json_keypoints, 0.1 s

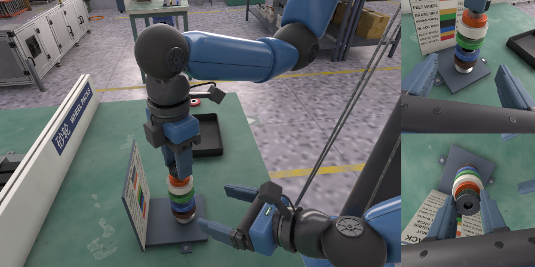R 515 -158 183, 0 0 -100, -16 99 0, 36. L 475 -73 120, 41 -85 -35, -90 -43 0, 85. Camera 634 171 531, -36 -70 -62, -87 49 -4
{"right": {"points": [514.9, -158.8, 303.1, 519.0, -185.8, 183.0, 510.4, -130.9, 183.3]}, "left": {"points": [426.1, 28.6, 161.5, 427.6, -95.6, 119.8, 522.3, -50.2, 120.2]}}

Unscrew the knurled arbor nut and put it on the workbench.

{"right": {"points": [516.0, -157.9, 303.7, 529.7, -176.1, 183.6, 502.4, -139.2, 183.7]}, "left": {"points": [426.6, 28.9, 161.2, 428.0, -95.3, 119.6, 522.7, -49.9, 119.9]}}
